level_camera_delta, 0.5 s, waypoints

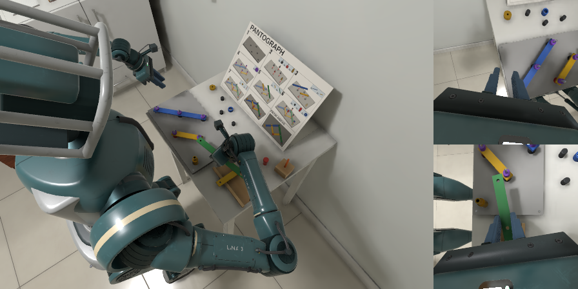R -28 852 455, -36 87 34, 68 0 73, 21. L -252 812 765, 49 87 9, 18 0 -98, 27. Base. Camera 928, -3 87 50, 100 4 0

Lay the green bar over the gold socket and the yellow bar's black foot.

R475498547501578499493 L500500500500501500500 B500500500
